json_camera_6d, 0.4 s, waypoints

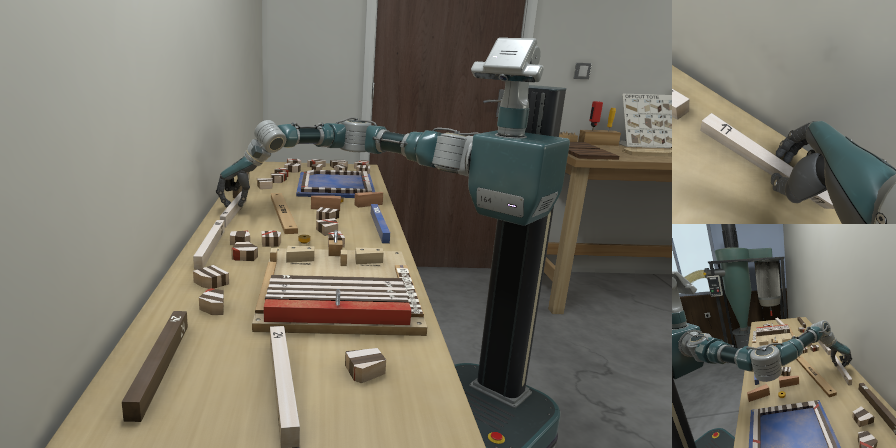R -298 -64 1628, -3 95 31, -100 -5 5, 22, tips 15 28 124, 24 66 125, 6 65 125, -10 40 66, -21 39 60. Base. Camera 1316, 3 -95 -32
{"arm": {"position": [-0.298, -0.064, 1.628], "rotation": [-0.060, 0.309, -0.949, -0.998, -0.051, 0.046], "gripper": 0.022, "thumb": [0.015, 0.028, 0.124], "index": [0.024, 0.066, 0.125], "middle": [0.006, 0.065, 0.125], "ring": [-0.010, 0.040, 0.066], "little": [-0.021, 0.039, 0.060]}, "base": [0.000, 0.000, 0.000]}

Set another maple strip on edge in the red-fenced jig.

{"arm": {"position": [-0.298, -0.060, 1.628], "rotation": [-0.059, 0.309, -0.949, -0.998, -0.052, 0.046], "gripper": 0.012, "thumb": [0.015, 0.032, 0.124], "index": [0.024, 0.059, 0.125], "middle": [0.006, 0.059, 0.125], "ring": [-0.011, 0.040, 0.066], "little": [-0.021, 0.039, 0.060]}, "base": [0.000, 0.000, 0.000]}
